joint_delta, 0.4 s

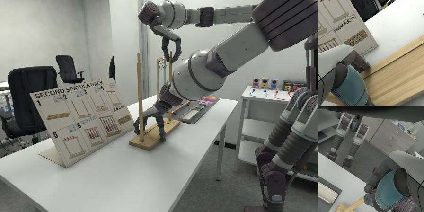R joints 100 7 -92 67 125 -99 -106, 634 130 363, -1 0 -100, -98 21 0, 3, tips 23 46 153, 32 65 152, 9 73 155. L joints 76 58 -102 93 36 -29 56, 682 330 20, 1 -1 -100, -97 23 -1, 108, tips 21 7 153, 30 -123 156, 6 -119 155. Torso joints 550. Base. Camera 420 1089 420, 27 -91 -30, -96 -28 -1

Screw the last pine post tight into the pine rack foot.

R509616492649490782881497t499513495i500498499m499490496 L505498495496512497493485t500481503i500505501m499507501 T499 B500500500
